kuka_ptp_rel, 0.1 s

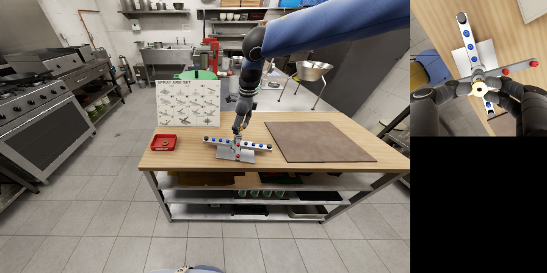R joints 127 28 -119 114 -68 25 -162, 683 -97 1003, 0 0 -100, 91 -41 0, 21, tips 0 -23 158, 15 20 159, -15 20 160. Torso joints 586. Base. Camera 140 6 1410, 75 9 -65, 12 -99 0

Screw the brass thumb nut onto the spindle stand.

PTP_REL {A1 -0.34, A2 -0.05, A3 -0.06, A4 0.09, A5 0.16, A6 -0.40, A7 0.15}
GRIP(5.8)
